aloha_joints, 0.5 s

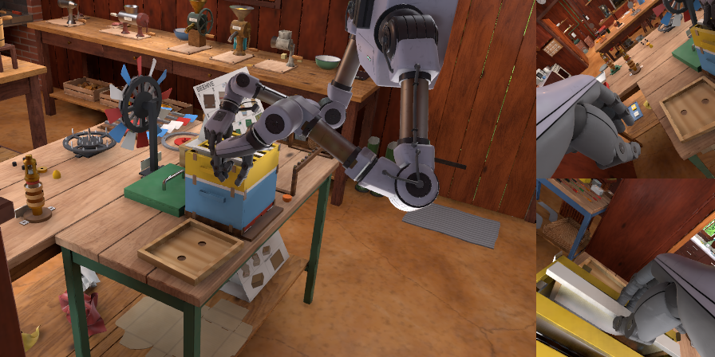R joints 8 -6 103 29 -89 -55, 472 -130 275, 2 7 -100, 49 87 7, 12, tips 15 34 124, 22 61 125, 5 61 125, -12 43 56, -28 40 51. L joints -7 37 133 43 -74 -2, 430 300 408, 8 -5 -100, -87 48 -10, 23, tips 15 -28 125, 22 -66 125, 5 -65 125, -11 -40 66, -27 -38 60. Torso joints 788. Base. Camera 422 1370 962, -7 -89 -46, -100 4 8
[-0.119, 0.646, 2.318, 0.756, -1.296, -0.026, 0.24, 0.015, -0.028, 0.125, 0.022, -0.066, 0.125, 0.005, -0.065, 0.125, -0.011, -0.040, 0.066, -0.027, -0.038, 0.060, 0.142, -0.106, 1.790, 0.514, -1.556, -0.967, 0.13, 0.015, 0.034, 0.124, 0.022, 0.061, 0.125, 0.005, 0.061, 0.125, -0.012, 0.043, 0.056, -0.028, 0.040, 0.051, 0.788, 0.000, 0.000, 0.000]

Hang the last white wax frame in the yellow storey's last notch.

[-0.119, 0.646, 2.318, 0.756, -1.296, -0.026, 0.23, 0.015, -0.028, 0.125, 0.023, -0.066, 0.126, 0.005, -0.065, 0.125, -0.011, -0.040, 0.066, -0.027, -0.038, 0.060, 0.139, -0.105, 1.783, 0.513, -1.546, -0.973, 0.15, 0.014, 0.032, 0.125, 0.022, 0.062, 0.125, 0.005, 0.061, 0.125, -0.012, 0.043, 0.056, -0.027, 0.040, 0.051, 0.788, 0.000, 0.000, 0.000]
